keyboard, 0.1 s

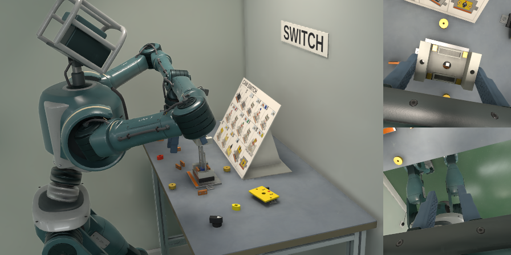R -98 563 1355, -16 99 -5, 25 -1 -97, 33. L -13 617 1569, 33 94 10, 27 1 -96, 88. Base. Camera 1586, -2 35 94, 100 7 0

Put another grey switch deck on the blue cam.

L> f3 x10
